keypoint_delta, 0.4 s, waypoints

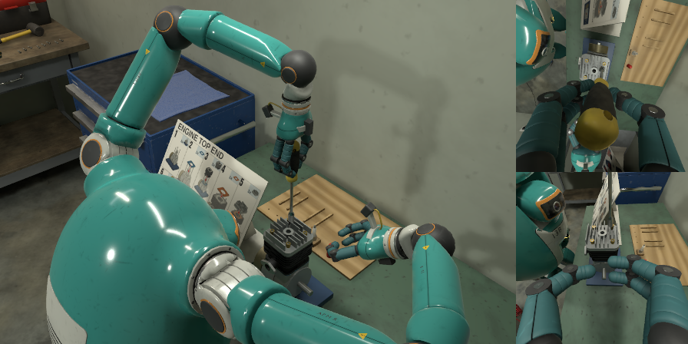R 172 730 729, -59 56 58, 71 1 70, 16, tips 0 -17 129, 12 16 130, -12 16 131. L 80 622 854, 1 100 1, 67 -2 74, 17, tips 0 17 145, 12 -18 146, -12 -16 146. Base. Camera 1017, 0 60 80, 100 0 0

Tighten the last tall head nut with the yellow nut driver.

R500499500497500496503500503t500499500i500500500m500500500 L502500511477499494519499506t500484493i500514495m500512495 B501501500
